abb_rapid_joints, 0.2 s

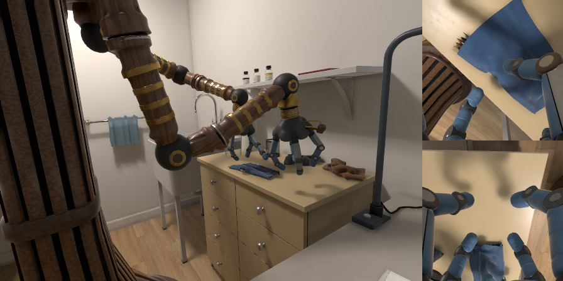R joints -34 12 45 112 -7 -109 -149, 625 -287 250, 20 0 -98, -69 71 -14, 80, tips 0 -50 179, 49 0 179, 0 49 178, -49 0 178. L joints 26 75 -112 95 72 -71 -98, 622 30 220, 0 0 -100, 99 12 0, 50, tips 0 35 179, 146 0 158, 0 -34 179, -146 0 158. Torso joints 464. Base. Camera 0 -781 494, 48 86 -18, 86 -50 -7
T_ROB_R: MoveAbsJ [-34.5,12.0,45.1,112.0,-6.7,-108.6,-148.6], vmax, fine, tool0;
T_ROB_R: g_MoveTo 79.7;
T_ROB_R: Set_thumb [0.0,-50.0,178.7];
T_ROB_R: Set_index [49.3,-0.5,178.7];
T_ROB_R: Set_middle [0.1,49.3,178.5];
T_ROB_R: Set_ring [-49.4,-0.1,178.4];
T_ROB_L: MoveAbsJ [25.7,74.7,-111.7,94.8,71.8,-70.7,-98.1], vmax, fine, tool0;
T_ROB_L: g_MoveTo 49.9;
T_ROB_L: Set_thumb [0.0,35.1,178.6];
T_ROB_L: Set_index [145.6,0.1,158.0];
T_ROB_L: Set_middle [0.1,-34.4,178.7];
T_ROB_L: Set_ring [-145.6,-0.3,157.7];
Set_torso [463.6];
Set_base [0.0,0.0,0.0];

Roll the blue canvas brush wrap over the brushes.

T_ROB_R: g_MoveTo 79.9;
T_ROB_R: Set_thumb [0.0,-50.1,178.7];
T_ROB_R: Set_index [48.9,-0.5,178.4];
T_ROB_R: Set_middle [0.1,49.0,178.1];
T_ROB_R: Set_ring [-49.5,-0.1,178.4];
T_ROB_L: MoveAbsJ [25.7,74.6,-111.8,94.8,71.6,-70.6,-98.1], vmax, fine, tool0;
T_ROB_L: g_MoveTo 50.3;
T_ROB_L: Set_thumb [0.0,35.9,178.8];
T_ROB_L: Set_index [146.1,0.1,157.8];
T_ROB_L: Set_middle [0.1,-35.1,178.7];
T_ROB_L: Set_ring [-146.1,-0.3,157.2];
Set_base [0.2,-0.1,0.0];
